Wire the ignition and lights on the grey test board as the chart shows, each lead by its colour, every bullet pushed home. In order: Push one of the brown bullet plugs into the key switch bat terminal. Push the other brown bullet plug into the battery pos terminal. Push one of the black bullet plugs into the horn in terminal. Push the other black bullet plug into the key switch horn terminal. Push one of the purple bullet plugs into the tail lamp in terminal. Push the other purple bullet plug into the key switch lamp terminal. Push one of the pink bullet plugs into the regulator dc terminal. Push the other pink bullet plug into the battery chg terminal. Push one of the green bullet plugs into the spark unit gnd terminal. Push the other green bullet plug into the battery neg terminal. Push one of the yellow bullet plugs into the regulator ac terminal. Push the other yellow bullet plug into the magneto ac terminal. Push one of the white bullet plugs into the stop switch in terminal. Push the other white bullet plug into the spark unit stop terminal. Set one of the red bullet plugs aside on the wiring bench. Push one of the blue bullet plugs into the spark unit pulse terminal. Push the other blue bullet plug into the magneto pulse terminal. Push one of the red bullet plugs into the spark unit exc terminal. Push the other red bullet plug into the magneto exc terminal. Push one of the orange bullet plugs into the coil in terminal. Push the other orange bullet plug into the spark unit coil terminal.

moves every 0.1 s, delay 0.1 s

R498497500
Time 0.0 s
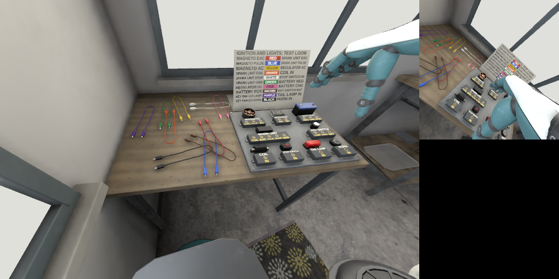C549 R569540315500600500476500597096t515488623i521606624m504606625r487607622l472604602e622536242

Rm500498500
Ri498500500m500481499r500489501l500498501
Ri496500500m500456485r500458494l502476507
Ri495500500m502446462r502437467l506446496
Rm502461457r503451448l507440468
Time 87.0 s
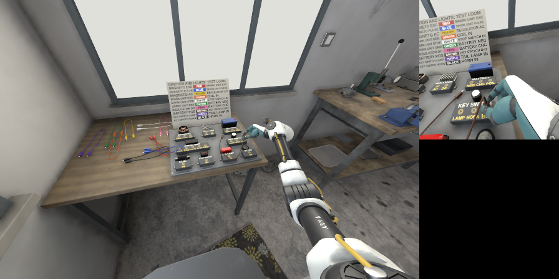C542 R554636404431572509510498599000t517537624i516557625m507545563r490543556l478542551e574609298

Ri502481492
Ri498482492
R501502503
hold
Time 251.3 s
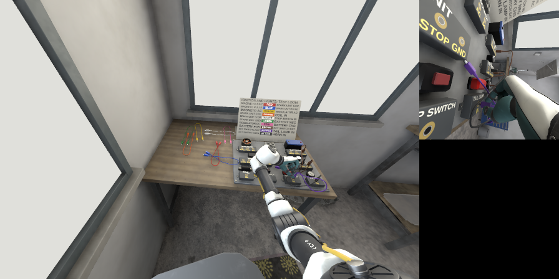C540 R610653357554568450571495570000t513538624i516558626m507545562r490543555l478542551e564626286

hold
hold
hold
R500506499t505528487i506470485
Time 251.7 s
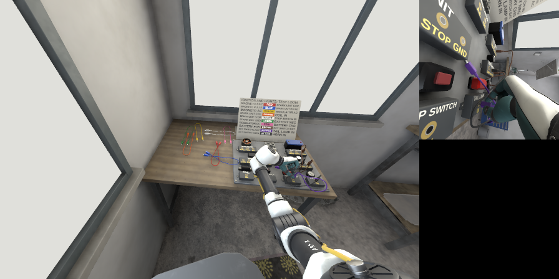C540 R610654357554568451571495571000t513538624i516559626m507545562r490543555l478542551e564626286

R499507498t505530486i506469484
R499508498i506468484
R500509499
R500509499
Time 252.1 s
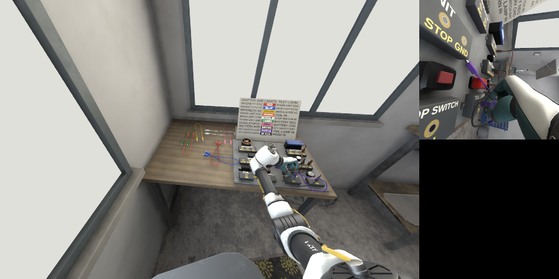C540 R610654357554568451571495571000t513539624i516559626m507545562r490543555l478542551e564626286

hold
hold
hold
R501507499t505527488i505470486
R501506500t505525489i505472487
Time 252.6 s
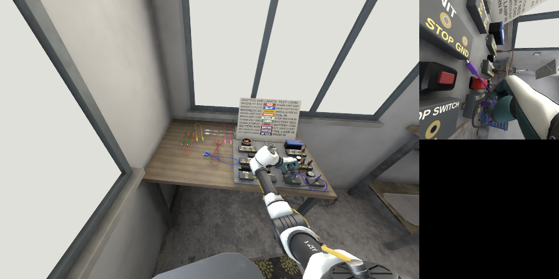C540 R610654357554568451571494571000t513539624i516559626m507545562r490543555l478542551e564626286

R501505500t505523490i505473488
R501504501t505522491i504474489
Ri505475489
Rt504521492i504476490
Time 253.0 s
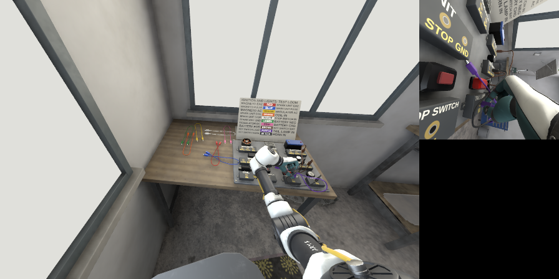C540 R610654357554568451571495571000t513539624i516559626m507545562r490543555l478542551e564626286

hold
hold
R501505500t504520492
R501501502500500500500
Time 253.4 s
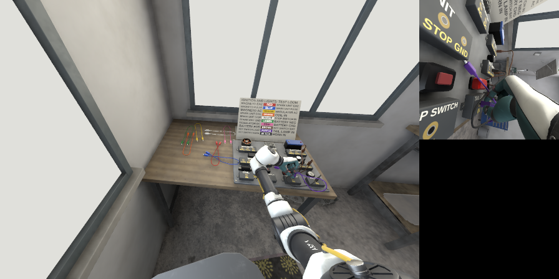C540 R610654357554568451571495571000t513539624i519559627m507545562r490543555l478542551e564626286

hold
hold
hold
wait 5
R501503501t502517493i500479491m500500501r500500501l500500501
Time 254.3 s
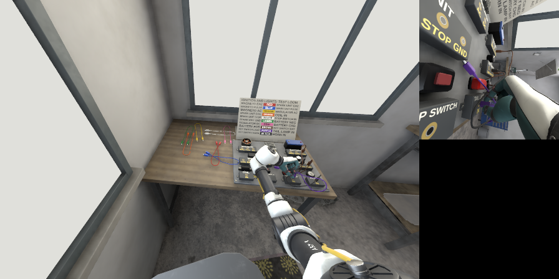C540 R610654357554568451571494571000t514539624i519559626m507545562r490543555l478542551e564626286

R501505500499500501500t502506497i499489495m500499506r500499504l500500503
R501505500t501496500i498500499m499501508r500498508l501498506
Rt502493500i499505499m500499505r500498505l501498507
Rt502493500i499505500m500500502
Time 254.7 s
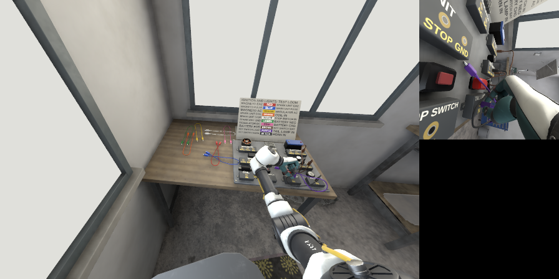C540 R610654357554568451571495571001t514536624i516559625m506544568r490542560l478541554e564626286

Ri499505500m500500502r500500502l500499503
Rt500499500i499502500
Rm500500502r500500502
Ri500499500m500500502r500500502
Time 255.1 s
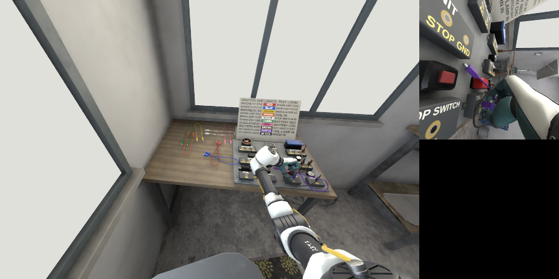C540 R610655357554568450571496571010t515529624i515564625m506544571r490541564l479539560e564626286

R501500502
R501496502m500500502
R502491501
R502487501m500499501
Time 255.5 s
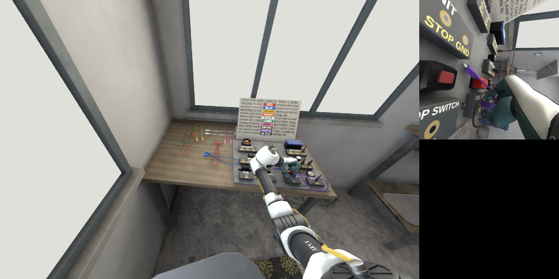C540 R610654357554568450571496571009t515530624i515563625m506544573r490541566l479539560e564626286

R503486500
R502489501
R502494501
hold
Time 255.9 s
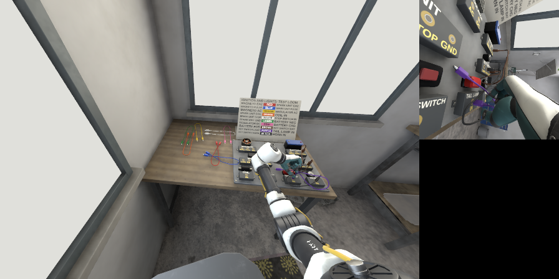C540 R611649357554568451571495571008t515530624i515563625m507543574r490541566l479539560e566626286

hold
hold
R501503502t500504500i501496500
R500504503
R500504503t500504500i500496500
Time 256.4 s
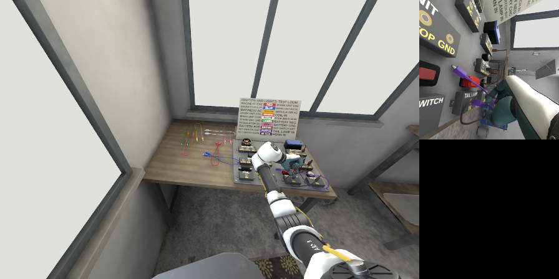C540 R611648357554568450571496571005t515532624i516561625m507543574r490541566l479539560e566625286

R500504502t500504500i500496500
R501504501t500505499i500495499
R501505501t502519493i504481492m500500497r500500498l500501498
R501505501t500505498i501494498m500500499r499500500l500500499
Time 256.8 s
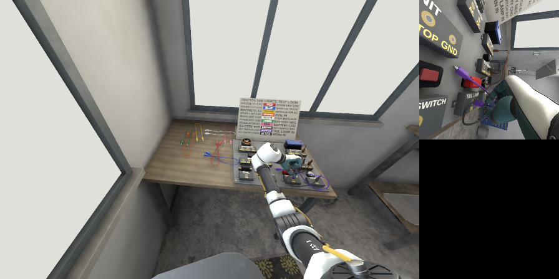C540 R611649357554568450571496571000t515538624i516556625m506543574r490541566l479539560e566626286

R500507501t501513496i501487495m500500498r500500498l500500498
R499509500t502522491i502478490m500500497r500500497l501500497
R500511500t504524489i504475488
R500512499t504522490i504477489m500500497r500500497l501501498
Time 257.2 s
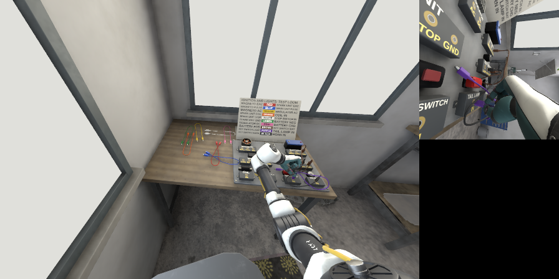C540 R610650357554568451571495571000t513540623i516555625m507543571r490541563l479539557e565626286

R500513499t504518493i504481492m500500497r500500497l501501498
R500514499t504514494i503484493m500500497l500501498
R500515498t504511496i503487495m500500497r500501497l500500498
Rt504508498i502490497m500500497l500500498
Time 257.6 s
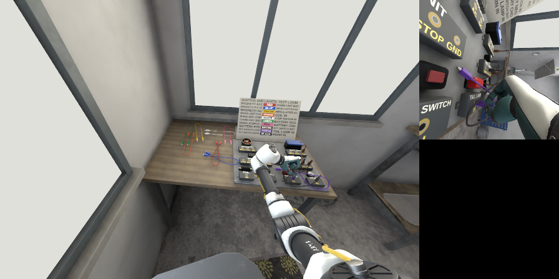C540 R611651357555568451571494571000t513540623i518555625m507544567r490541559l479540554e565626286

Rt503507498i500491497m500500497r500501498l500501498
Rm500501498r499501498
Rt503504499i501493498
R501514497
R501502502500500500500m500500501r500501500
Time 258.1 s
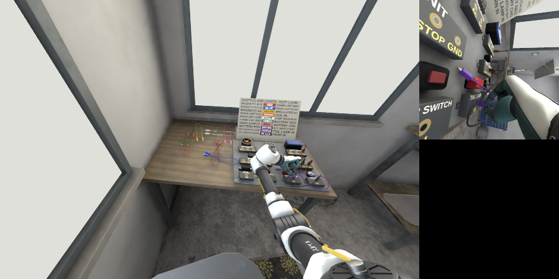C540 R610651357555568452570493571000t512540623i516556625m507544564r490542556l478541552e565626286

Rt503504499
Rr500500501l500500501
hold
hold
R501501502500500500500
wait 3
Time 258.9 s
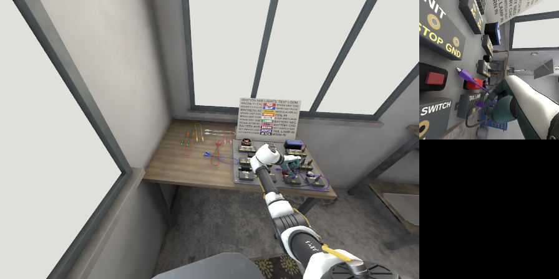C540 R610651358555568452570493571000t514539624i516555625m507544564r490542558l478541552e565626286

hold
Rt501502500i500497499m500500502r500500502l501499501
Rt501496500i499503500m500499505l500500502
Rt501492500i499508500m500497506r500498506l500499503
Rt501492500i499509500m499500507r500499503l501497504
Rr500500502l501498504
Ri499503500m500500502r500500502l501500504
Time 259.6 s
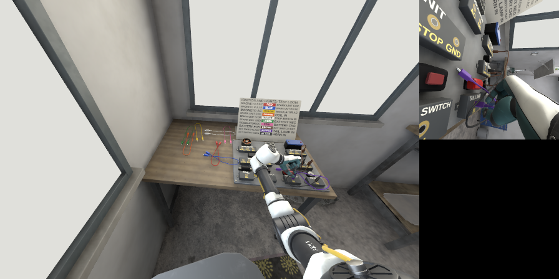C540 R610651357555568452570493571005t515532624i516561625m506542571r490541562l478540556e565626286

Rm500500501l500500502
R501502501r500500502l500500501
R500507499499500501500r500500502
R500512498498500502500
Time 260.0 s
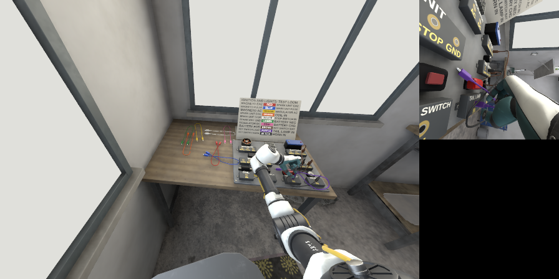C540 R610651357555568452570493571009t515530624i515564625m506543574r490541564l478539559e565626286

R498508500498500502500
R496499504
R493487508
R492479510i500499500
